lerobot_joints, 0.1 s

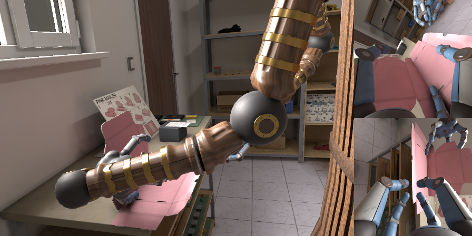R joints -65 -52 10 114 114 16 -30, 353 -118 60, 70 51 -50, 71 -61 35, 36, tips 0 -28 179, 27 0 178, 0 27 179, -28 0 179. L joints 6 11 11 67 68 -106 -30, 559 96 101, -9 -96 -27, -97 14 -20, 162, tips 0 91 178, 90 0 179, 0 -91 179, -91 0 179. Torso joints 578. Base. Camera 202 806 454, 29 -92 -25, -96 -28 -8
{"right_j1.pos": -64.8, "right_j2.pos": -52.0, "right_j3.pos": 10.3, "right_j4.pos": 114.0, "right_j5.pos": 113.9, "right_j6.pos": 15.9, "right_j7.pos": -30.3, "right_grip.pos": 18, "right_thumb_x.pos": 0.0, "right_thumb_y.pos": -28.0, "right_thumb_z.pos": 179.0, "right_index_x.pos": 27.1, "right_index_y.pos": -0.2, "right_index_z.pos": 178.4, "right_middle_x.pos": 0.3, "right_middle_y.pos": 27.1, "right_middle_z.pos": 178.6, "right_ring_x.pos": -27.8, "right_ring_y.pos": 0.5, "right_ring_z.pos": 179.1, "left_j1.pos": 5.6, "left_j2.pos": 11.0, "left_j3.pos": 10.9, "left_j4.pos": 66.8, "left_j5.pos": 67.6, "left_j6.pos": -106.5, "left_j7.pos": -30.1, "left_grip.pos": 83, "left_thumb_x.pos": 0.0, "left_thumb_y.pos": 90.5, "left_thumb_z.pos": 178.5, "left_index_x.pos": 90.3, "left_index_y.pos": 0.0, "left_index_z.pos": 178.7, "left_middle_x.pos": 0.2, "left_middle_y.pos": -90.8, "left_middle_z.pos": 179.0, "left_ring_x.pos": -90.6, "left_ring_y.pos": 0.2, "left_ring_z.pos": 179.2, "t1.pos": 577.7, "forward.pos": 0.0, "left.pos": 0.0, "turn_left.pos": 0.0}

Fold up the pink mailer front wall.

{"right_j1.pos": -62.0, "right_j2.pos": -51.8, "right_j3.pos": 9.9, "right_j4.pos": 114.2, "right_j5.pos": 112.3, "right_j6.pos": 13.9, "right_j7.pos": -30.2, "right_grip.pos": 18, "right_thumb_x.pos": 0.0, "right_thumb_y.pos": -28.0, "right_thumb_z.pos": 179.1, "right_index_x.pos": 26.9, "right_index_y.pos": -0.2, "right_index_z.pos": 178.4, "right_middle_x.pos": 0.4, "right_middle_y.pos": 27.3, "right_middle_z.pos": 178.5, "right_ring_x.pos": -28.4, "right_ring_y.pos": 0.5, "right_ring_z.pos": 179.2, "left_j1.pos": 5.7, "left_j2.pos": 11.3, "left_j3.pos": 11.0, "left_j4.pos": 65.0, "left_j5.pos": 67.4, "left_j6.pos": -106.5, "left_j7.pos": -30.0, "left_grip.pos": 82, "left_thumb_x.pos": 0.0, "left_thumb_y.pos": 90.6, "left_thumb_z.pos": 178.5, "left_index_x.pos": 90.5, "left_index_y.pos": 0.0, "left_index_z.pos": 178.7, "left_middle_x.pos": -0.2, "left_middle_y.pos": -90.5, "left_middle_z.pos": 179.3, "left_ring_x.pos": -133.5, "left_ring_y.pos": 6.3, "left_ring_z.pos": 162.2, "t1.pos": 576.2, "forward.pos": 0.1, "left.pos": 0.0, "turn_left.pos": 0.0}
